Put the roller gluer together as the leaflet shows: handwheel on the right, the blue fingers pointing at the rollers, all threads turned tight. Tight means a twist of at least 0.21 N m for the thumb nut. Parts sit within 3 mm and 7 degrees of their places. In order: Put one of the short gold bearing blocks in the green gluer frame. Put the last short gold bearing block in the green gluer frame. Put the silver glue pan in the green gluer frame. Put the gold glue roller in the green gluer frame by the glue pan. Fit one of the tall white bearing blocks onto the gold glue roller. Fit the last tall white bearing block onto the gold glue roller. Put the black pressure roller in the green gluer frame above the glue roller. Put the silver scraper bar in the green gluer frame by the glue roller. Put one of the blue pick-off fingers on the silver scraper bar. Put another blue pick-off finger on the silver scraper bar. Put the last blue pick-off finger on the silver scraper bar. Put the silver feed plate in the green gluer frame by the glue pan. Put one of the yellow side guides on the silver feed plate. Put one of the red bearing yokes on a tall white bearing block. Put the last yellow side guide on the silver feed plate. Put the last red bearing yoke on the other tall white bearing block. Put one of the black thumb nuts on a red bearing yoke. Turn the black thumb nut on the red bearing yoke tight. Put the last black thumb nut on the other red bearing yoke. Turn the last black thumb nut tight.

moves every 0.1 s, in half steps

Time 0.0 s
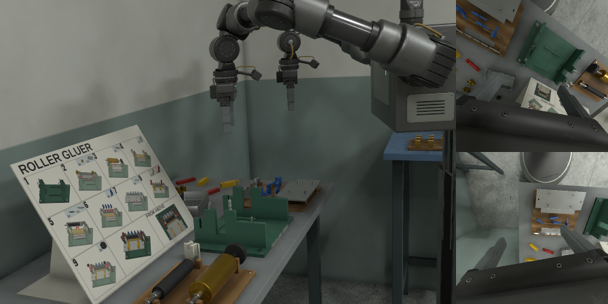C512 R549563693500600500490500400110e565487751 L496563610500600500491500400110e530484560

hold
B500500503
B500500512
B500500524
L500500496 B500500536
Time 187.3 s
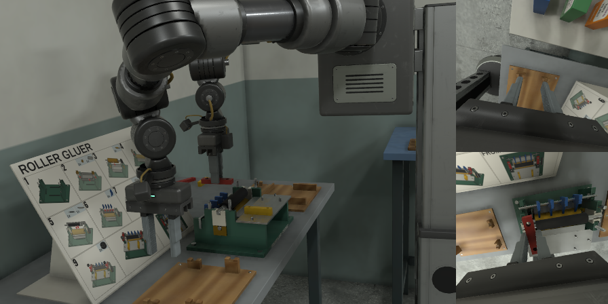C512 R486590572500600500533500594017e496495627 L463595474500600500407500538038e476496423

R506526460498512499500
R503532480500508500500
R500528494
R501516498
hold
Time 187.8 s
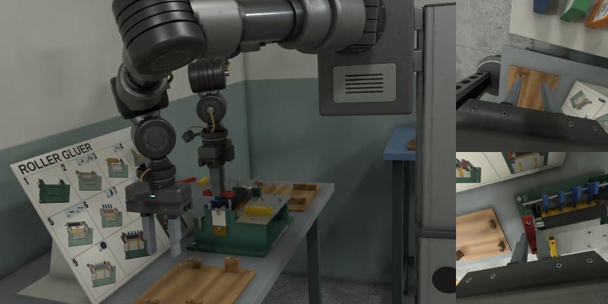C512 R487597567500600500538500592017e495501621 L463595474500600500407500538038e476496423

hold
hold
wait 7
R499502502
R499506502
R500510500
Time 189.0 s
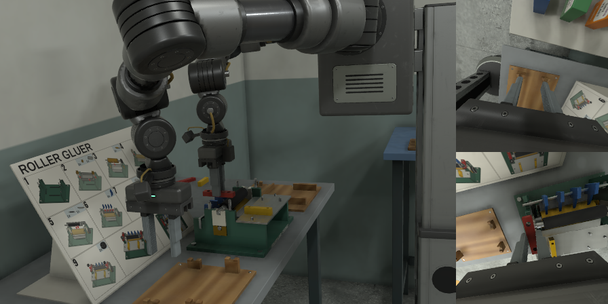C512 R487597568500600500538500592017e495501621 L463595474500600500407500538038e476496423

R500510500
R500510500499500502500
R500512500
R500512500
R500510500
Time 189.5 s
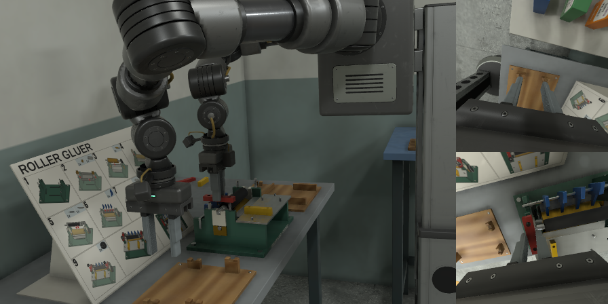C512 R486600568500600500538500593017e495504621 L463595474500600500407500538038e476496423

R500510500
R500510500
R500512500
R500512500
R502512501
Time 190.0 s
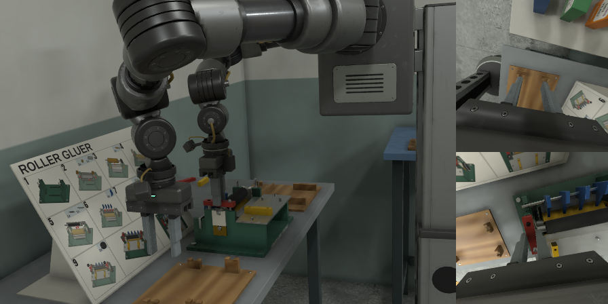C512 R486603568500600500538500592017e495506621 L463595474500600500407500538038e476496423

R502510501
R500510500
R500510500
hold
hold
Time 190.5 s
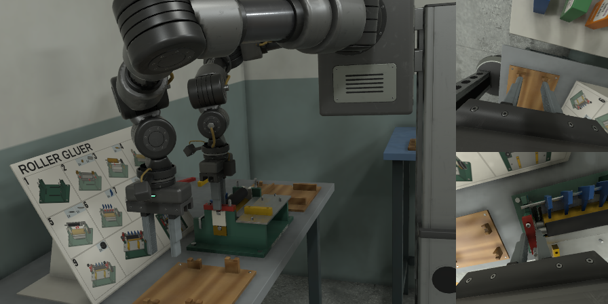C512 R486606568499600500538500592017e495508620 L463595474500600500407500538038e476496423

hold
R500502500
R500504500
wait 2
R500500500
hold
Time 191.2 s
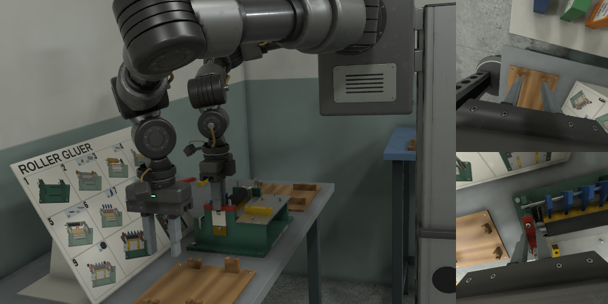C512 R486606568499600500538500592017e495508620 L463595474500600500407500538038e476496423

hold
hold
hold
R500500500500500500510
R500500500500500500509
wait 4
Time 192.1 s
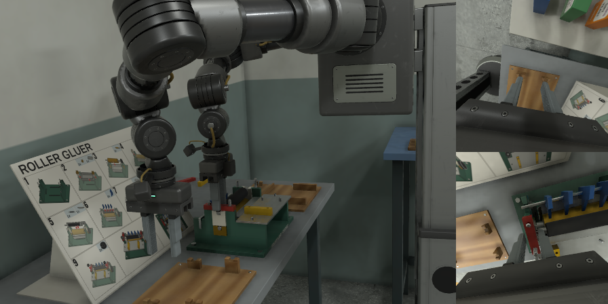C512 R486606568499600500538500592026e495508620 L463595474500600500407500538038e476496423

R500486500 L500484500
R502468501 L500464500
R502444501 L500440500
R501426503 L502424501
R499408502498500499500 L502420501
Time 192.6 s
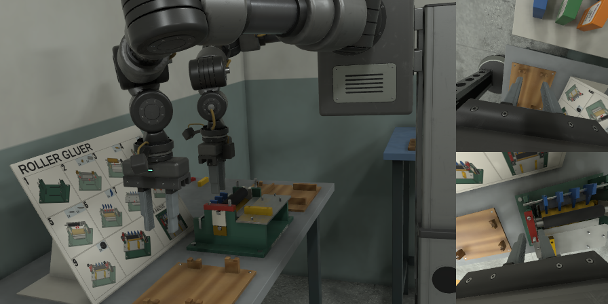C512 R486595568499600500538500592026e495500622 L463584474500600500408500538038e478490421

R500400500e503400503 L502428501
R500410500e506402496 L500448500e507464498
R500426500 L500466500e504470501
R500448500 L501484498
R500468500e506466496
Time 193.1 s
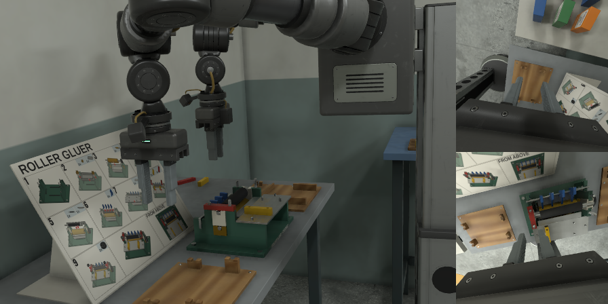C512 R487574568499600499538501593026e497481623 L463571473500600500407500538038e481483420

R500486500e504476495
hold
hold
hold
B500500496
B500500490
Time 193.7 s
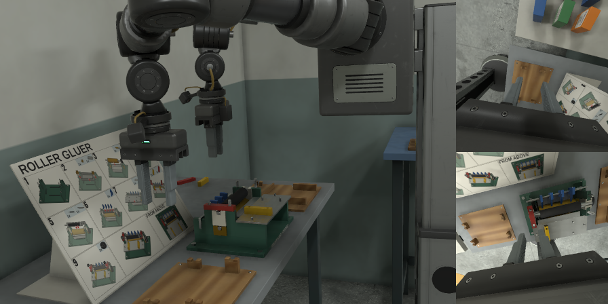C512 R487572568500600499538501592026e497478623 L463571474500600500408500538038e480483420

B500500482
B500500474
R500500504 L499498504 B500500468
B500500461
L500500504 B500500455
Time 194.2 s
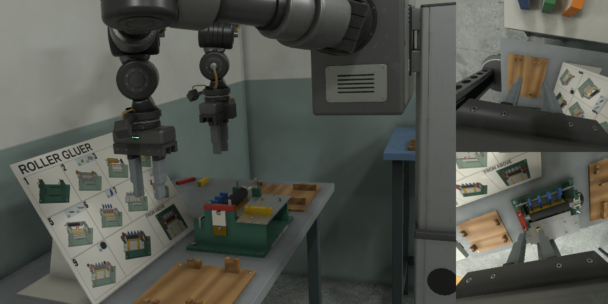C512 R489572577500600499546501589026e507478632 L457571485500600500411500546038e468483432

L501500503 B500500449
B500500443
B500500438
B500500433
L501498503 B500500429
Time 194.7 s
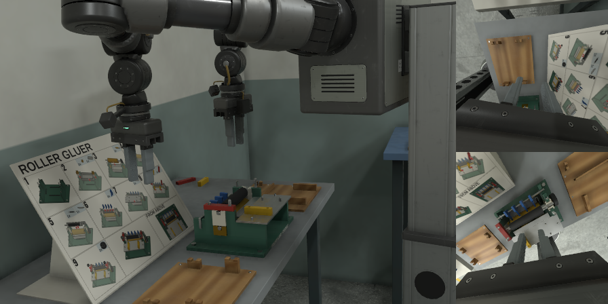C512 R501572599500600499566501575026e529478647 L448571517500600500425500566038e447483461

B500500425
R504498501 L501500503 B500500422
B500500421
R502500501 B500500419
B500500417
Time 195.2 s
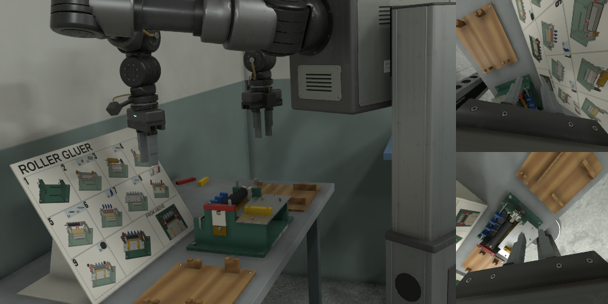C512 R522572621499600499585501552026e564477660 L448571560500600500448500585038e430483506

B500500417
B500500418
B500500418
B500500420
B500500422
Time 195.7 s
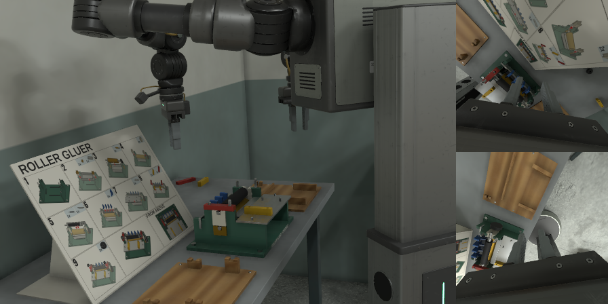C512 R551572637499600500597501523026e602478661 L461571602500600500477500597038e427483556

B500500425
B500500428
B500500432
B500500436
B500500442
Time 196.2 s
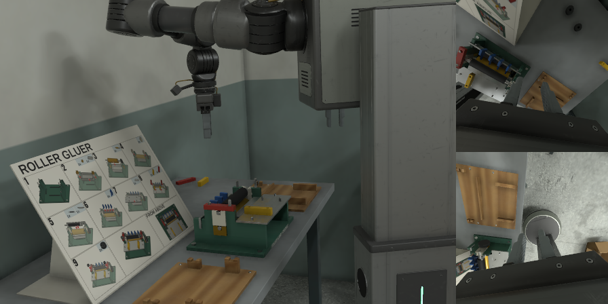C512 R578572643499600500600501496026e634478652 L482571633500600500504500600038e437483598

B500500447
L499498497 B500500454
R498498499 B500500459
L498500499 B500500466
R498500499 B500500473
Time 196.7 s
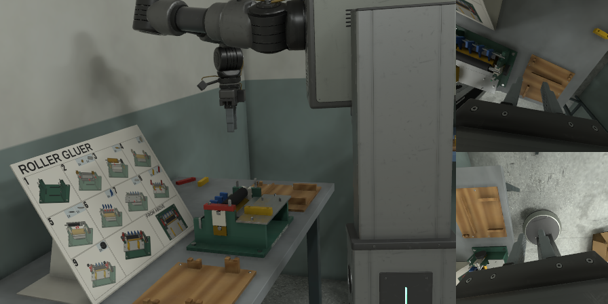C512 R596572643499600500598501479026e652477642 L499571649500600500521500598038e449483623

L498500499 B500500480
L499500497 B500500488
R498500499 L497500497
B506500499
B517500500
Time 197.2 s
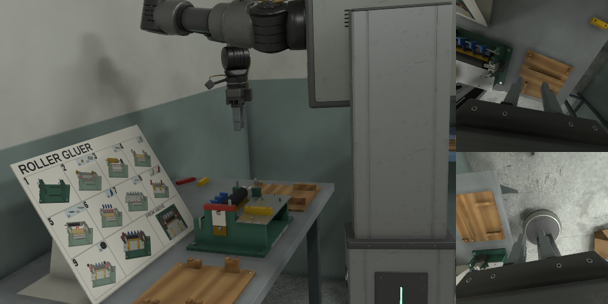C512 R600572642499600500597501475026e656478640 L504571653500600500525500597038e453483629

B530500500
B542500501
B552500500
B559500500
B562500500
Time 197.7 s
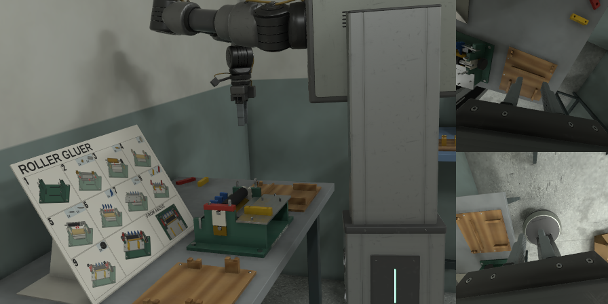C512 R604572667499600500597501475026e660478664 L508571677500600500525500597038e457483652

B562500500
B559500499
B554500499
B546500500
B535500500
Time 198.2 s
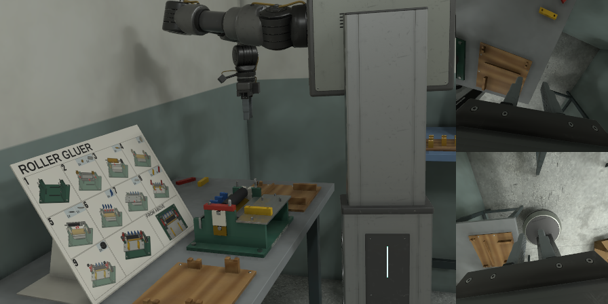C512 R610572697499600500597501475026e666478693 L513571708500600500525500597038e462483683

B522500500
B509500500
B501500503
B499500508
B500500514
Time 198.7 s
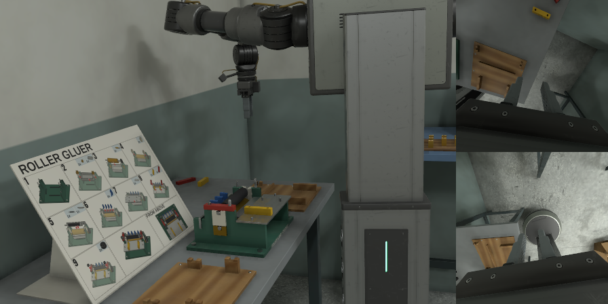C512 R610572702499600500597501476026e666478700 L513571711500600500524500597038e462483687

B500500520
R498502506 B500500526
B500500532
L498498495 B500500537
B500500542
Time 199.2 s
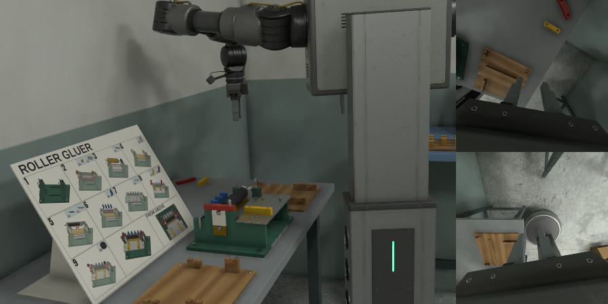C512 R598572703499600500599501486026e654478707 L501571703500600500514500599038e453483672

B500500546
R499500502 B500500552
B500500557
B500500561
R499498497500498500500 B500500564
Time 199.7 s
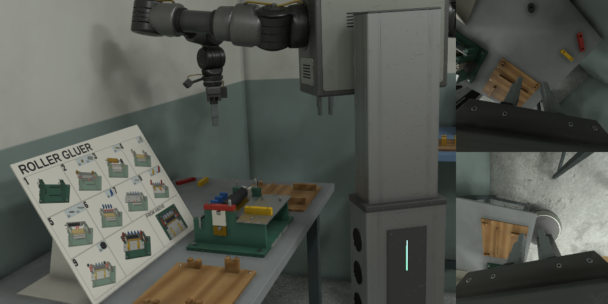C512 R577572702499600500600501507026e631478716 L482571681500600500493500600038e442483641

B500500568
R501500498 L501500498 B500500572
L501500498 B500500575
B500500577
B500500580
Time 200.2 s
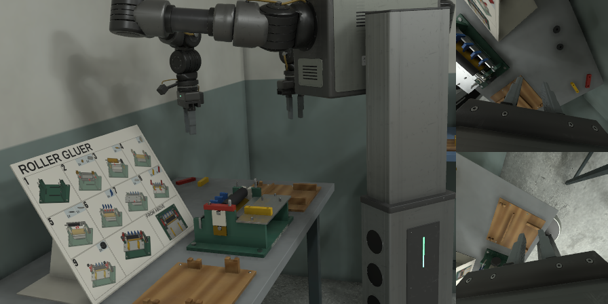C512 R550572692499600499594501535026e598478721 L464571646500600500466500594038e436483597

B500500581
B500500583
B500500583
B500500584
B500500584
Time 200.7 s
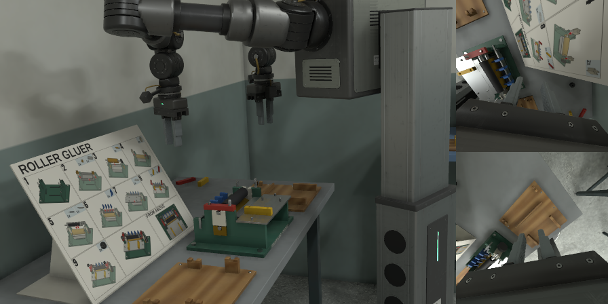C512 R523572673500600499578501562026e560478716 L457571603500600500438500579038e445483547

B500500585
B500500584
B500500584
B500500581
B500500579
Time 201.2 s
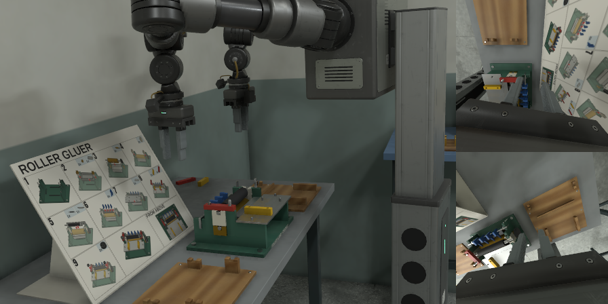C512 R504572646500600499554501584026e525478698 L463571558500600500417500555038e470483502

B500500577
B500500576
B500500572
B500500569
B500500564
